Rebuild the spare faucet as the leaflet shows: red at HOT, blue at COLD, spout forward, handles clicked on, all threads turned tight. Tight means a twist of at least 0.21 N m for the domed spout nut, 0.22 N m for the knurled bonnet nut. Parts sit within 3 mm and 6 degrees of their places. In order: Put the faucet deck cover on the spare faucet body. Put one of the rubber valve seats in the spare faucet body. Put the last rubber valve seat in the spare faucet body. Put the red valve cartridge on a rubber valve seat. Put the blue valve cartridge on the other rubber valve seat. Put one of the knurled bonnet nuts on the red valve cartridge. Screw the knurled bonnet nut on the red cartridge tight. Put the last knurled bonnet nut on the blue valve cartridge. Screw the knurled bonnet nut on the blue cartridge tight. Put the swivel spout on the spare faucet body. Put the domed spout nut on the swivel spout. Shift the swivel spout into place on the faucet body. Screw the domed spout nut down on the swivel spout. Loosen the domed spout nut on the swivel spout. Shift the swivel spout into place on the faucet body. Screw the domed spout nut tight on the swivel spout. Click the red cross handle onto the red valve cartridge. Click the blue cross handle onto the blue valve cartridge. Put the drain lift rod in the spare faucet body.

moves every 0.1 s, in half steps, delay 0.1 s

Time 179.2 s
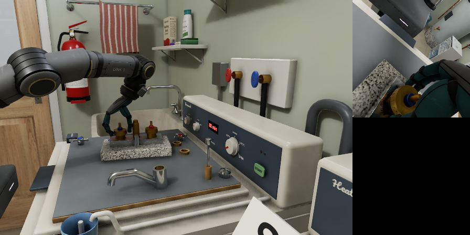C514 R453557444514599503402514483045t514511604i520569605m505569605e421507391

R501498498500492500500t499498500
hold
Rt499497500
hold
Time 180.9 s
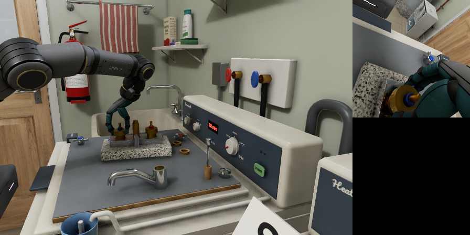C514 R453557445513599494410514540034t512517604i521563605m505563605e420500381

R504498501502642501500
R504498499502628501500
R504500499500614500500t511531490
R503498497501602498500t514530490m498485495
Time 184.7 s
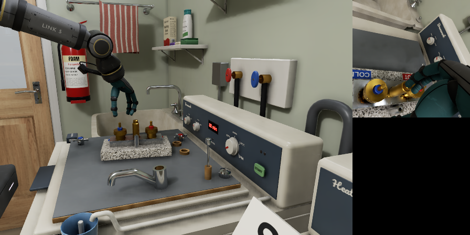C514 R459539436494599491557511582047t513510605i520569605m506569605e386473373

R574502384506528496500
R575512383504530495500
R575524383504530495500
R574532386504530495500
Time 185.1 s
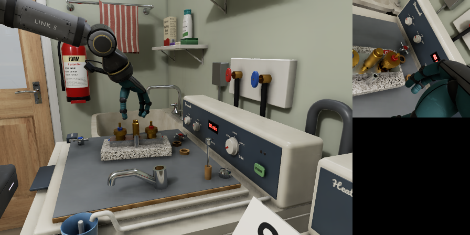C514 R470538419495600495569507572047t513510605i520569605m506569605e386473370

R570540389504528495500
R566544394505528493500
R558548406504526495500
R550552420502522494500
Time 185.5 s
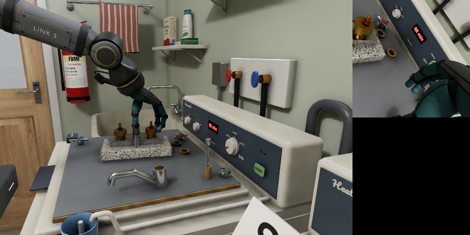C514 R482543401497600498580503561047t513510605i520569605m506569605e391475366

R535554445501516496500
R521552465
R510538484501506498500
R504522495
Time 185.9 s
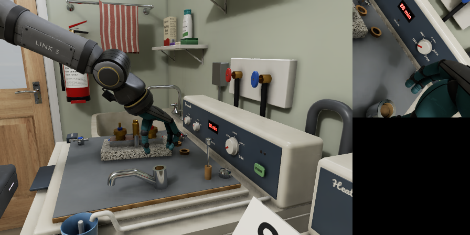C514 R489552391499600500585501552047t513510605i520569605m506569605e396477363

hold
hold
hold
hold
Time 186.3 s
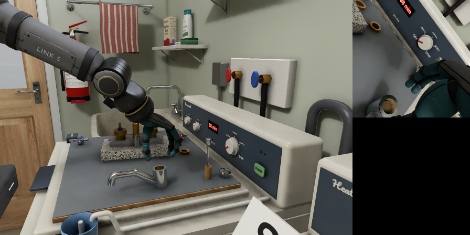C514 R489555390500600500586500551047t513510605i520569605m506569605e397478363

hold
hold
R500500500
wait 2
R499514502500488500500
R499528504500478500500e519516473
R497542503500476500500
R499546502500482500500
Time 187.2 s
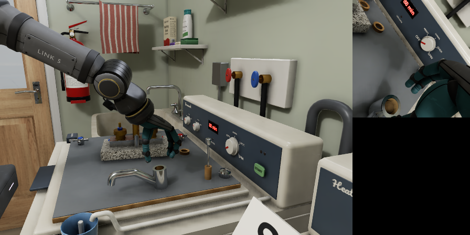C514 R489556391500600500584500555047t513510605i520569605m506569605e398479362

R500542500
R500534500500494500500
R500522500
hold
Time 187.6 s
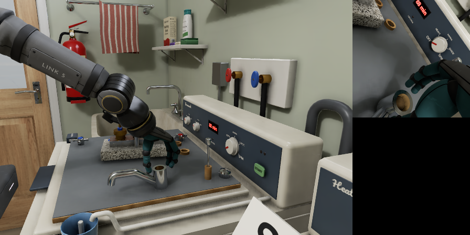C514 R489563391500600500579500562047t513510605i520569605m506569605e401481358

hold
hold
hold
Rt499505500i500495500m500495500
R501498498
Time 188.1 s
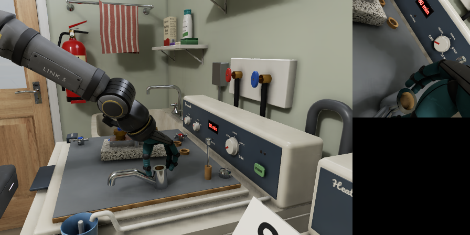C514 R489565391500600500578500562047t513510605i520569605m506568605e402482358

Ri500495500m500495500
Rt500504500i500495500m500495500
Rt500504500i500495500m500495500
Rt500504500i500495500m500495500
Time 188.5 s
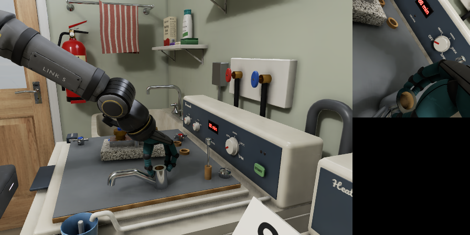C514 R489564391500600500578500562034t512515605i520562605m506562605e402482358

Rt500505500i500495500m500495500
Rt500500499i500499500m500499500
Rt501512497i499494498m500495498
Rt502524493i498489497m499490496
Rt503532489i498484495m499485494
Rt503530489
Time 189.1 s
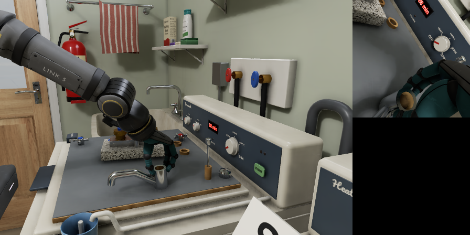C514 R489564391500600500578500562027t513519604i520559605m505558605e402482358

R500492500t503530488i498483495m500485494
R500478500
R500458500m500484494
R502438501
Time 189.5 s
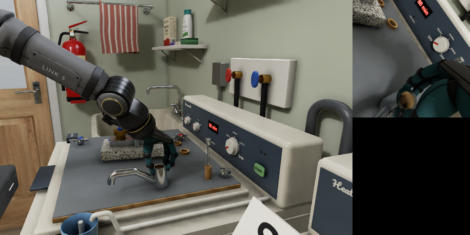C514 R488563391500600500578500562026t513520604i521558605m505558605e401482358

R500426506500508500500
R495426515499520502500
R490434528499534502500
R483448541499542502500
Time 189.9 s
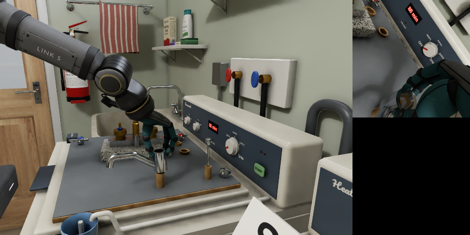C514 R488552392500600500582500557026t512520604i521558605m506558605e397479361

R480456548499546502500
R479462552499548502500
R477466556501550503500
R479468556501550503500
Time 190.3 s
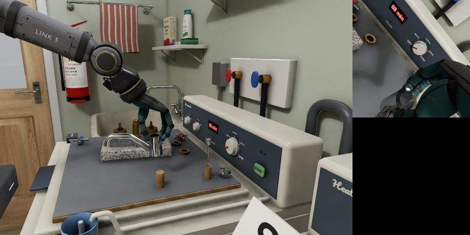C514 R485545400499600499593502536026t512520604i521558605m506558605e390475368

R479470558502550501500
R479472558500550500500
R477472558500552500500
R477474558499552502500
